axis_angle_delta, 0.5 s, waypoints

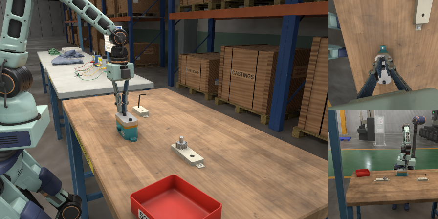R 416 30 102, -1 -1 -100, 88 47 -1, 12. Base. Camera 372 -1008 431, 20 93 -31, 98 -21 0

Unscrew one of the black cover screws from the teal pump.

position: 0.0 0.0 0.5; rotation: 0.00 0.00 1.00 36.1; gripper: 0.8
base: 0.0 0.0 0.0
